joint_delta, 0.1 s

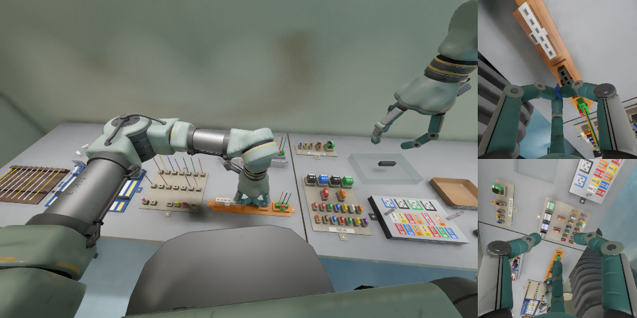R joints 138 70 -119 106 -117 128 10, 395 -427 288, 0 0 -100, -93 36 0, 58, tips 0 -37 146, 32 19 147, -32 18 147. L joints 84 3 -92 109 -131 110 62, 356 -73 80, 0 0 -100, 98 -17 0, 5, tips 0 12 133, 7 -5 132, -8 -5 132. Torso joints 314. Base. Camera 104 -10 567, 67 -6 -74, -9 -100 0

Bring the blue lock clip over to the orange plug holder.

R500499501500501500501500t500500500i500500500m500499499 L479469485469482485509495t500495497i500505499m502503498 B500500500
